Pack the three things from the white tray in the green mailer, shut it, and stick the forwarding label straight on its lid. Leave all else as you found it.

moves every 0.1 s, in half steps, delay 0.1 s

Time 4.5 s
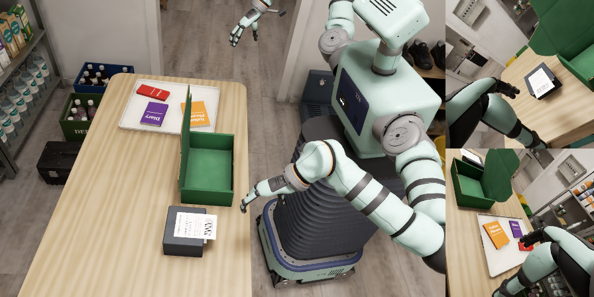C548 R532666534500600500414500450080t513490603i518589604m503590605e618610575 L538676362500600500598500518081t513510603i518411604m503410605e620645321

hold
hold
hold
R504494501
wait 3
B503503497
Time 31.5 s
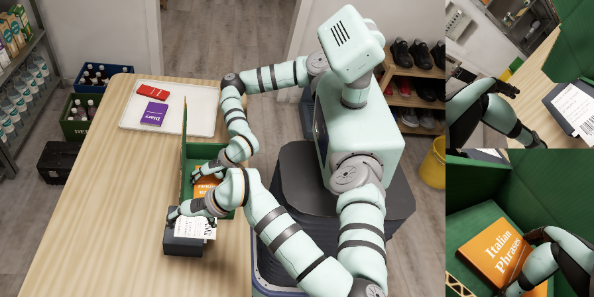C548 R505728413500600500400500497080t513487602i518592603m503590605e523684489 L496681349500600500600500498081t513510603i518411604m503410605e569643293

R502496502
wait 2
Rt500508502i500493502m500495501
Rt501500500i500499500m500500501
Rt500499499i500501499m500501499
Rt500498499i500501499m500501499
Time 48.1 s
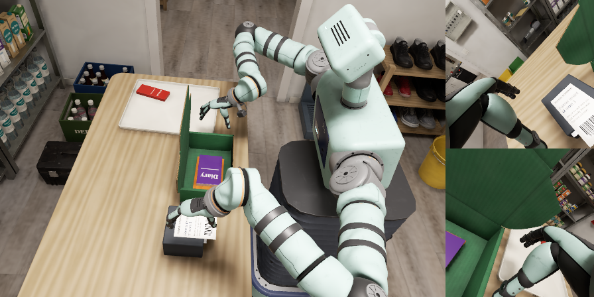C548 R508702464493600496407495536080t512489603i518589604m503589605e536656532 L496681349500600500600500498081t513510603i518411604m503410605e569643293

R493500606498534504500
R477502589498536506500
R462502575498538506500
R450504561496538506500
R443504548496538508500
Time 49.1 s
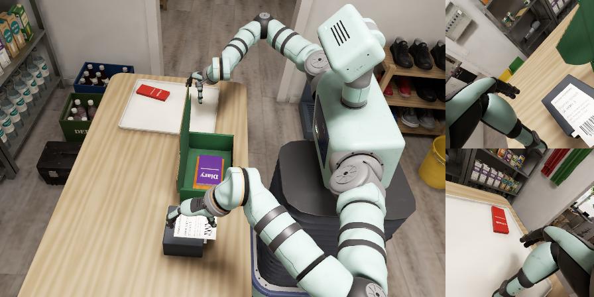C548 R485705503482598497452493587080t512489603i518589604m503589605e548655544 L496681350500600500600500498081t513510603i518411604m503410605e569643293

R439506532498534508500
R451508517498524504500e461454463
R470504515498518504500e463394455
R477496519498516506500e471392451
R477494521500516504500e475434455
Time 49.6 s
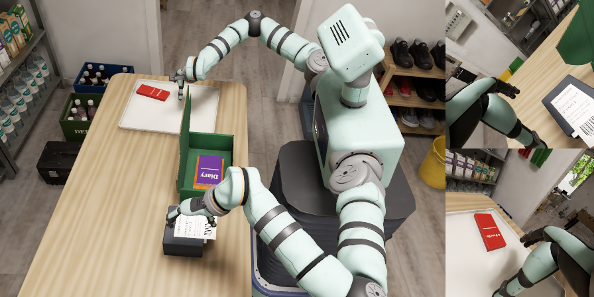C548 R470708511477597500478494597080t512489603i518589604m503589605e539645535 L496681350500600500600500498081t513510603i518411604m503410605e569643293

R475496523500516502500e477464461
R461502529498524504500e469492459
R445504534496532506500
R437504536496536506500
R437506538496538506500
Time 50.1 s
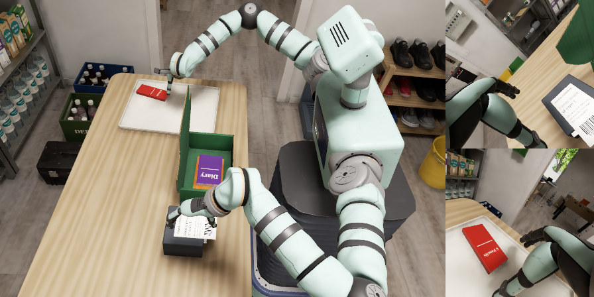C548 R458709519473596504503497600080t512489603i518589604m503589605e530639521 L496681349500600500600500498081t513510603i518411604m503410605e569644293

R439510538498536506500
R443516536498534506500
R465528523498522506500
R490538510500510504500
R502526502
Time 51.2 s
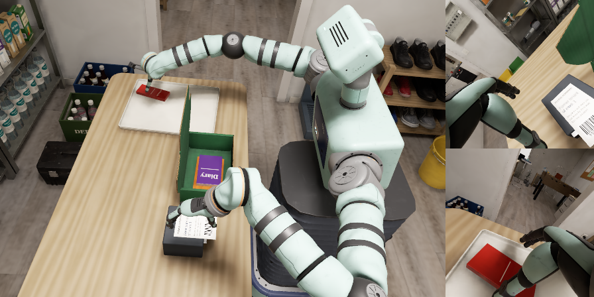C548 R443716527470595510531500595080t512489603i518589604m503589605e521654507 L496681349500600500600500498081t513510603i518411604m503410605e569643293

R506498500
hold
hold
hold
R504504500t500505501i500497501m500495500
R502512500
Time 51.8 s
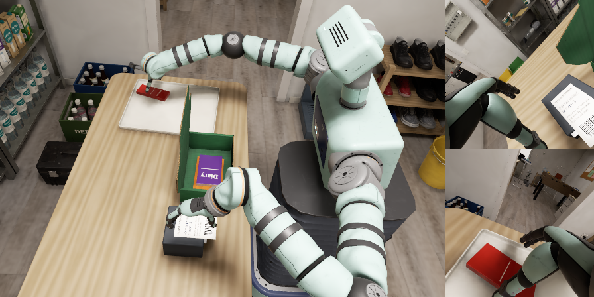C548 R443717527470595510531500595080t512489603i518589604m503589605e521654507 L496681349500600500600500498081t513510603i518411604m503410605e569643293

R502516500t500504501
R504516500t500504501i500496501m500496500
R504518500t500505501m500499500
R502522498t500512502i500492502m500498500
R502524500t500501500i500499500
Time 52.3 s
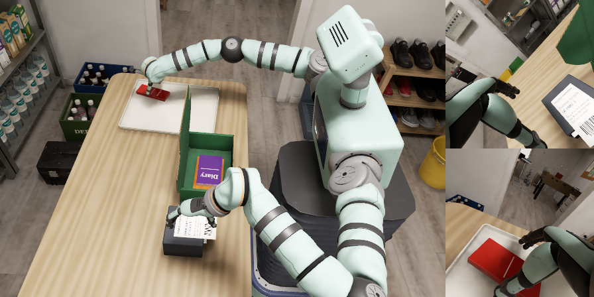C548 R443722527471595510531500595076t513495605i518584605m503583605e520658505 L496681349500600500600500498081t513510603i518411604m503410605e569643293

R504522502t500508501i500495501m500496500
R506512500t500496499i500502499m500499500
R506502500t500503500i500499500m500498500
Rt500495499i500502499m500501500
hold
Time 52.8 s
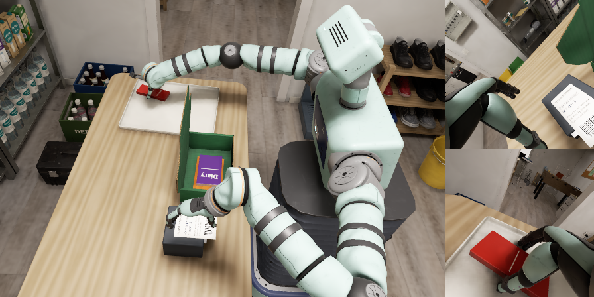C548 R443727527470595510531500595067t513501605i518581606m503581605e520662503 L496681349500600500600500498081t513510603i518411604m503410605e569643293

hold
hold
Rt500504500i500495500m500495500
hold
hold
Rt500503500i500495500m500495500
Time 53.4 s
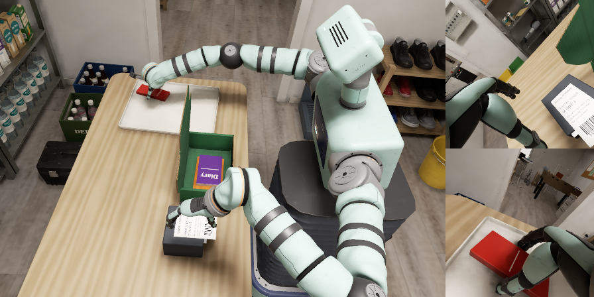C548 R443727527471595510531500595065t513500605i518578605m503578605e520662503 L496681349500600500600500498081t513510603i518411604m503410605e569643293

Rt500504500i500495500m500495500
Rm500495500
Rt500503500i500495500m500495500
Rt500503500i500495500m500495500
Rt500503500i500495500m500495500
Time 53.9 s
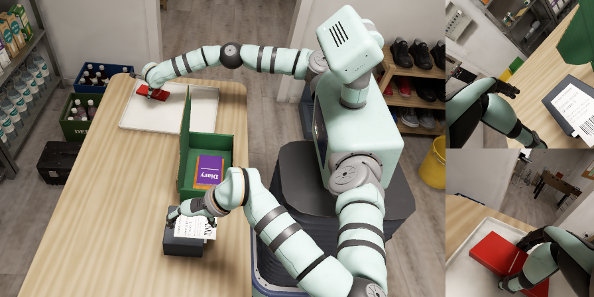C548 R443727527470595510531500595055t513505605i518572605m503572605e520662503 L496681349500600500600500498081t513510603i518411604m503410605e569643293

Rt500500499i500499500m500499500
Rt500509500i500496500m500498500
Rt501518499i500491499m500496499
Rt501524498i500487499m500493499
Ri500487498m500493498
R504490500t501523497i499484498m500490498
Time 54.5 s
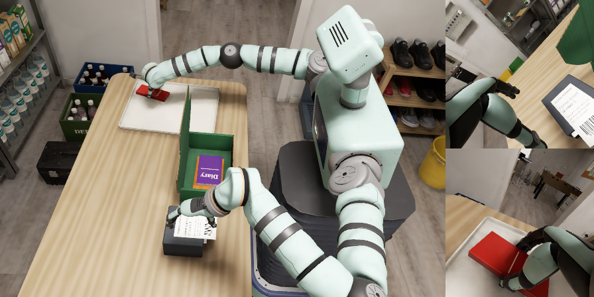C548 R443727527471595510531500595050t513507605i518569605m503570606e520662503 L496681349500600500600500498081t513510603i518411604m503410605e569643293

R504478500
R504470500
R506470500i500485498
R506474500
hold
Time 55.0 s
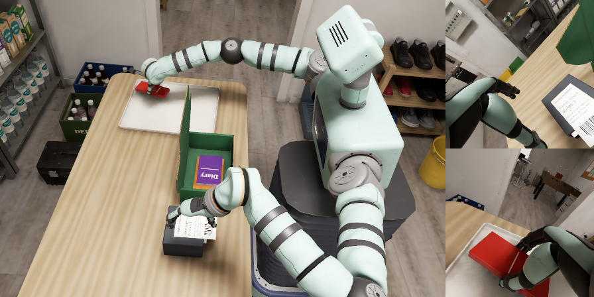C548 R443721527470595510531500595049t513507605i517569605m503569605e520659505 L496681349500600500600500498081t513510603i518411604m503410605e569643293

hold
hold
R510480496500488500500
R518462491500474500500e519444545
R528458487500468500500
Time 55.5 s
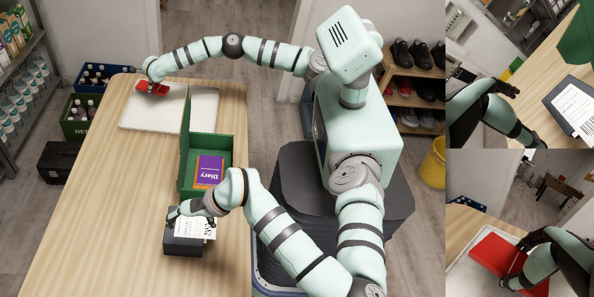C548 R444718526470595508525500597049t513507605i518569605m503569605e521655508 L495681349500600500600500498081t513510603i518411604m503410605e569643293

R535462481498464500500
R539474477498462500500
R541480473500462500500
R543484473500464498500
R543486473498464498500
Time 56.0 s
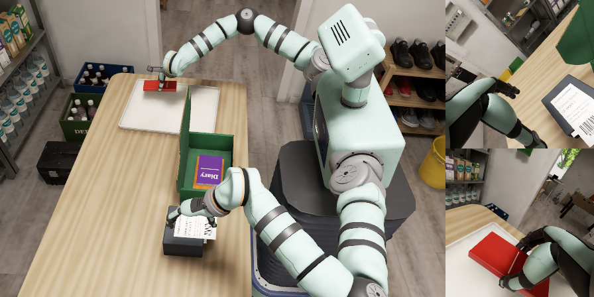C548 R453711520469595497491500600049t513507605i518569605m503569605e531640524 L496681350500600500600500498081t513510603i518411604m503410605e569643293

R545488471498462500500
R545488471500462500500
R543488473500462500500
R543490471500462498500
R545490471500462498500
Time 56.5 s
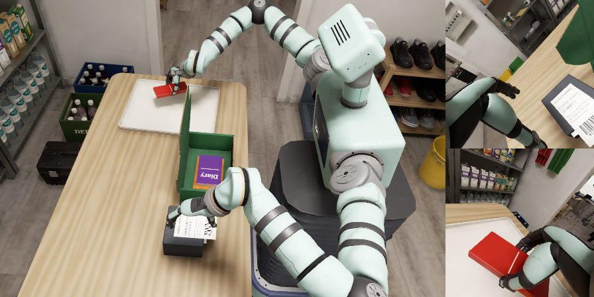C548 R466708510472595486453499588049t513507605i518569605m503569605e544635537 L496681350500600500600500498081t513510603i518411604m503410605e569643293

R545488473498464500500
R545490475498464500500
R547490475500462500500e537492523
R551490477500462500500
R553490480500464498500
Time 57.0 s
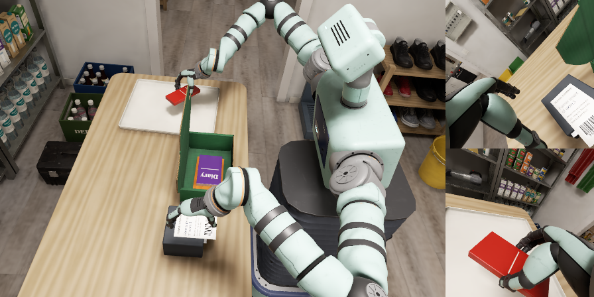C548 R479706503479595477425499566049t513507605i518569605m503569605e555634545 L496681350500600500600500498081t513510603i518411604m503410605e569643293

R555490480498464498500
R557490482498462500500
R557490480500462500500
R557490474500462498500
R553492460500464498500
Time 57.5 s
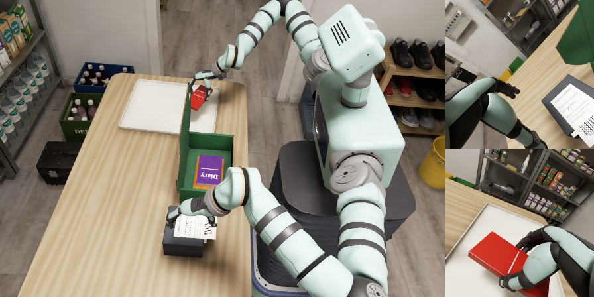C548 R493704497488595472408499538049t513507605i518569605m503569605e567634550 L496681350500600500600500498081t513510603i518411604m503410605e569643293

R546492441498466500500
R530494419498470500500
R517496400500474498500e431492470
R507496394500480498500e411490453
R505494392500484500500e410492447
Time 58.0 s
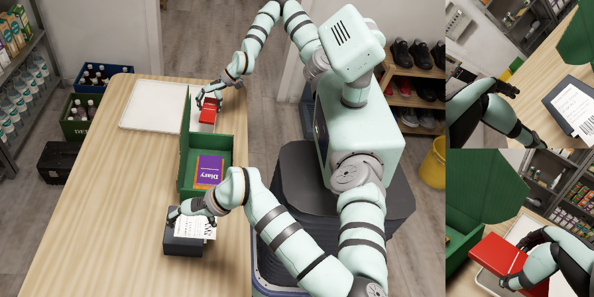C548 R502704476497595470401500511049t513507605i518569605m503569605e563633548 L496681350500600500600500498081t513510603i518411604m503410605e569644293

R507494390498490500500e408496437
R509494392498494500500e408500423
R509494392500496502500e412498415
R511496392e421496406
R511496396498498500500e433496402
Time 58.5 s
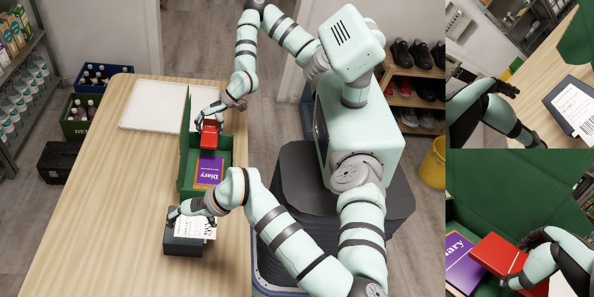C548 R504703443499595470400500503049t513507605i518569605m503569605e534631524 L496681349500600500600500498081t513510603i518411604m503410605e569643293

R511494404e447498404
R508494426e464498425
R507496452
R505496478
R504498496
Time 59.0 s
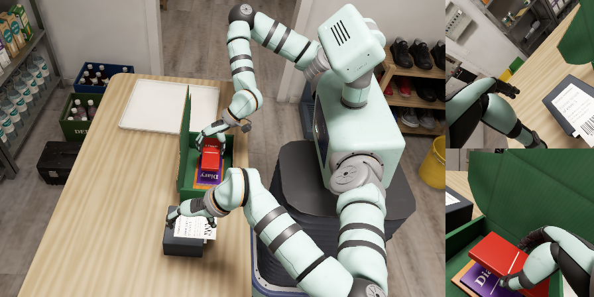C548 R505703425499595469400500502049t513507605i518569605m503569605e525630507 L496681349500600500600500498081t513510603i518411604m503410605e569643293

hold
hold
hold
hold
hold
R500496504
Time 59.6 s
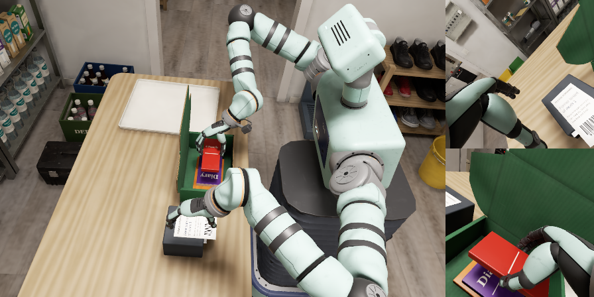C548 R505703425499595469400500502049t513507605i518569605m503569605e525630506 L496681349500600500600500498081t513510603i518411604m503410605e569643293

hold
hold
hold
R504512502
R504530502
R502544502
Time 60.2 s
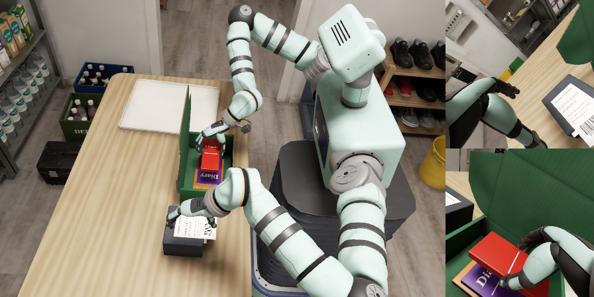C548 R505704426499595469400500502049t513507605i518569605m503569605e525631506 L496681349500600500600500498081t513510603i518411604m503410605e569643293

R500554502
R502548502
R504536502
R504526502e494520494
R504520502
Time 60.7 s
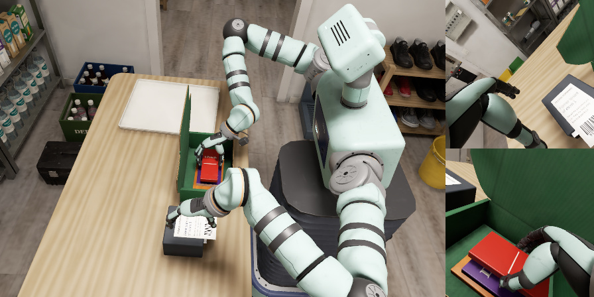C548 R505717426499595469400500502049t513507605i518569605m503569605e521642505 L496681349500600500600500498081t513510603i518411604m503410605e569643293

R502508502
R502500502
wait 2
Rt501518498i499489499m501494499
Rt500506500i500496500m500498500
Rt500499500i500501500m500501500
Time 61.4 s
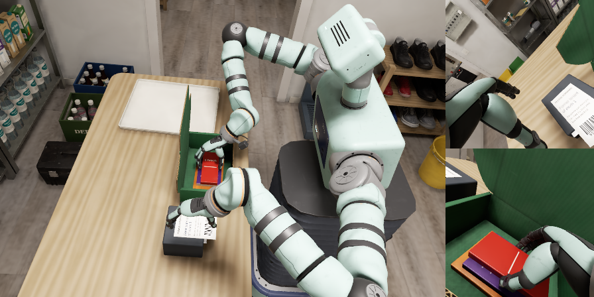C548 R505720426499595469400500502050t513506605i517569605m504569605e521644504 L496681349500600500600500498081t513510603i518411604m503410605e569643293

Rt500499500i500501500m500501500
Rt500499500i500502500m500502500
Rt500498500i500502500m500502500
Rt500495500i500507500m500507500
Rm500506500
Rt500498500
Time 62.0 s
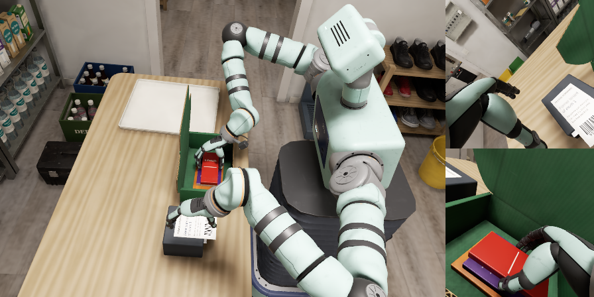C548 R505720426499595469400500502057t513503605i518573606m503573606e521644504 L496681349500600500600500498081t513510603i518411604m503410605e569643293

hold
R502496502
R502488502
R502478502
R502474502
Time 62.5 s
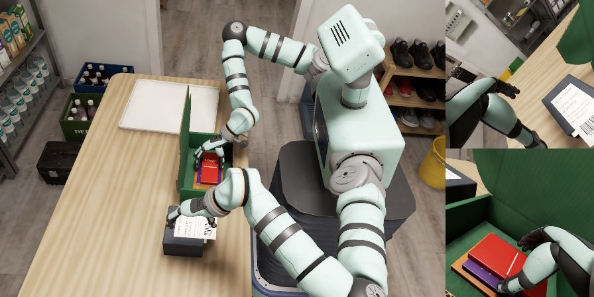C548 R505719426499595469400500502064t512501605i518577605m503577605e521643504 L496681349500600500600500498081t513510603i518411604m503410605e569643293

R502476502
R502486500
R502494500
hold
hold
R502494502 L504492502
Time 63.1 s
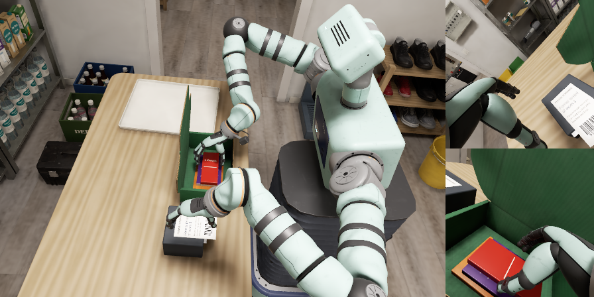C548 R505715425499595469400500502064t512501605i518577605m503577605e522640505 L496681349500600500600500498081t513510603i518411604m503410605e569643293

R502482502500500502500e506508512 L504482502e498492502
R504468502e511510518 L504468502500500502500e500480502
R504458502e515500518 L506456502e500470502
R504452502e518492517 L506450502e498468504
R502446502e520486515 L504444500e496466504
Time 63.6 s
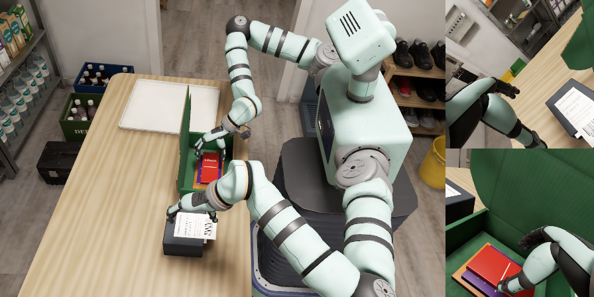C548 R505707426499595469400499502064t512501605i518577605m503577605e524640508 L496674349499600500600501498081t513510603i518411604m503410605e570638294

R502448502e520482513 L502448500e498464504
R502456502e518480509 L500456502e498466504
R502460502e516480504 L500460502e496468504
R500458502e516478504 L502458502e498466504
R502456502e516476504 L502454502e498464504
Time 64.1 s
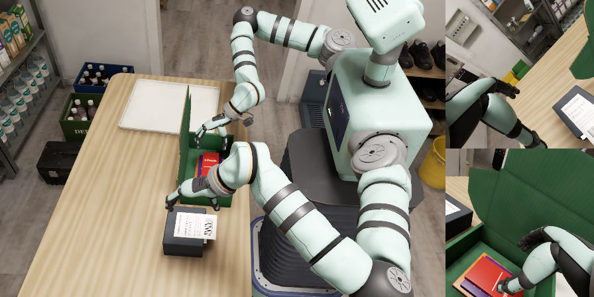C548 R505695426499595469400499502064t512501605i518577605m503577605e529634511 L496661349500600500600500498081t513510603i518411604m503410605e571628294

R502456502e514478504 L502456502e498464504
R502462502e512482502 L502462502e498468504
R502468502e512484502 L502466502e498472504
R502464500e512482502 L502464502e498468504
R502460500e512482502 L502460502e498466504
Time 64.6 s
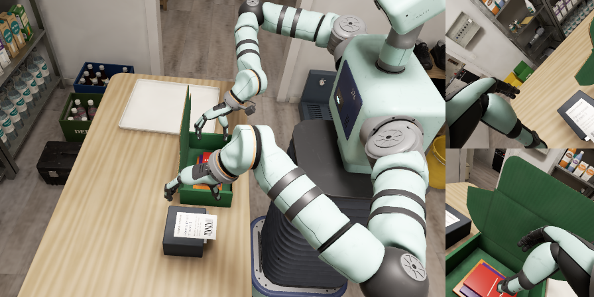C548 R505683426499595469400499502064t512501605i518577605m503577605e533627512 L496649349500600500600500498081t513510603i518411604m503410605e571616295

R502462502e512486502 L502460502e498466504
R502466502e514490502 L502464502e498466504
R502470502e514494502 L500470502e498466504
R502478502e514502502 L500480502e498474504
R502492502e510516502 L502492502500500498500e496488502
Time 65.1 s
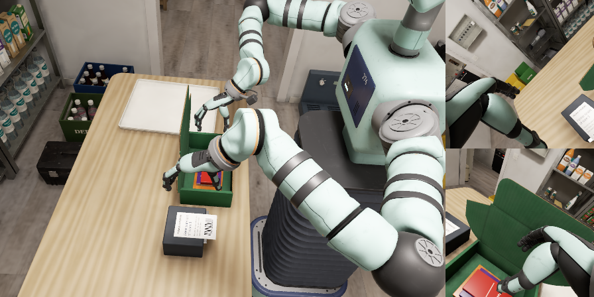C548 R505675426499595469400499502064t512501605i518577605m503577605e537624513 L496641349500600500600501498081t513510603i518411604m503410605e572607296

Re504516502
hold
R502494502500500500500
L502492502
hold
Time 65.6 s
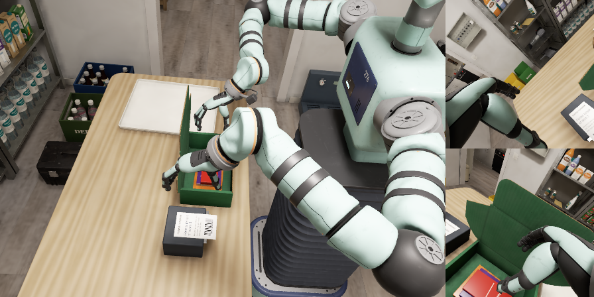C548 R505675426499595469400500502064t512501605i518577605m503577605e538626513 L496642349501600500600499498081t513510603i518411604m503410605e571607296

R506500502498500496500
R514510500492496490500
R524522499487492482500
R534532497479490473500e523538527
R542534495469488467500e533550535
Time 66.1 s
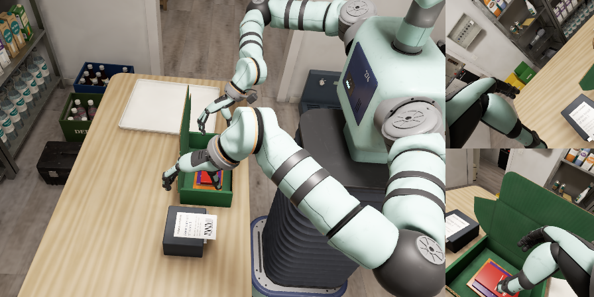C548 R509679425510592462401510498064t512501605i518577605m503577605e539628515 L496642349501600500600499498081t513510603i518411604m503410605e571606296

R546530493457486467500e543554543
R544522495447488468500e553558550
R534508503437494474500e564560552
R517494517431504482500e576558554
R499484536428516494500e586554555
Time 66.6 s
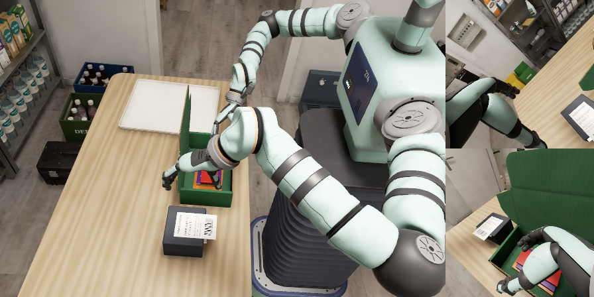C548 R520685423537559428408531478064t512501605i517578605m503577605e552643526 L496641349501600500600499498081t513510603i518411604m503410605e571606296

R480480559430530504500e592548553
R465484587438544512500e597538547
R456490615447556518500e597528543
R458500637461566521500e595520537
R467510649473568521500e589514531
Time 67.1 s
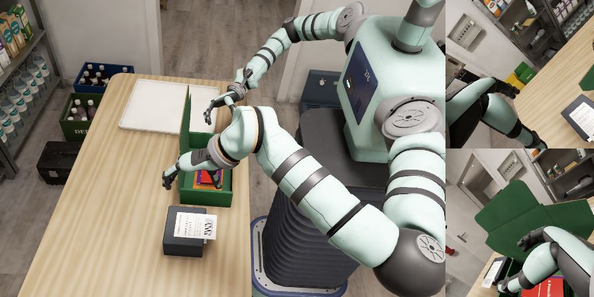C548 R510680445501510401401513501064t512501605i517578605m503577605e576654540 L496641349500600500600500498081t513510603i518411604m503410605e571606296

R475518651485570518500e579506524
R490520644494564514500e569502518
R500520628502556510500e558498514
R505516602504544506500e542498509
R506512570502532504500e528500505
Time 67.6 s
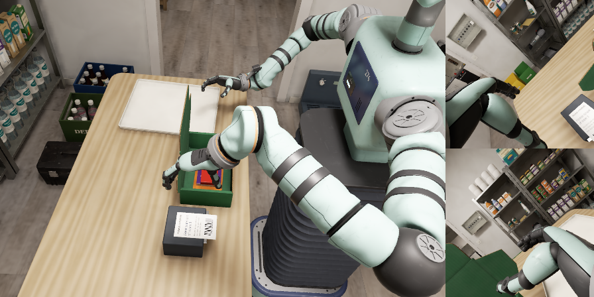C548 R504685483446500416416502554064t512501605i517578605m503577605e597654547 L496641349500600500600500498081t513510603i518411604m503410605e571606296

R505506538502518502500
hold
hold
R502496498
hold
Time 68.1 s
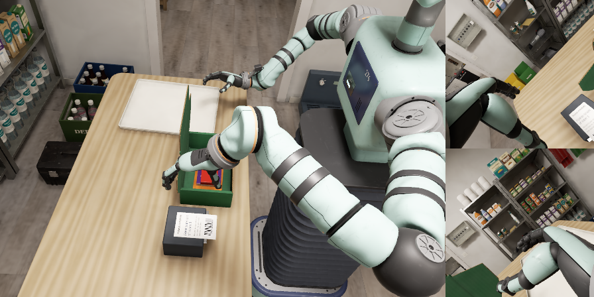C548 R505686491437500422422500563064t512501605i517578605m503577605e601654548 L496641349501600500600499498081t513510603i518411604m503410605e571606296

hold
R504496498
hold
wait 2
L502500504502500500500
L502510512508502498500
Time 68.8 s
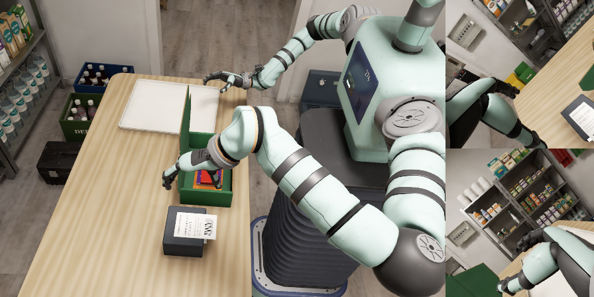C548 R505686490437500422422500563064t512501605i517578605m503577605e601654548 L496641350501600500600499498081t513510603i518411604m503410605e571606296

L501524526518506497500
L499540544528510495500
L498550558538512493500e492534502
L498556568550510494500e492540504
L498558574560508496500e496556504
